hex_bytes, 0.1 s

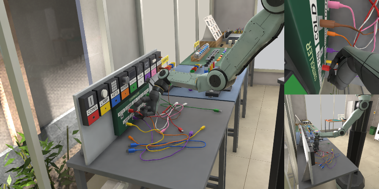R -89 588 1254, -81 7 -58, 11 99 -5, 0, tips 21 45 129, 26 64 130, 8 54 75, -14 52 67. Base. Camera 1550, -3 36 93, 100 8 0

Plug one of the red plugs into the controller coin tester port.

7D98127F3800800800FF28037F280E80680D80F800800800800800800800800800
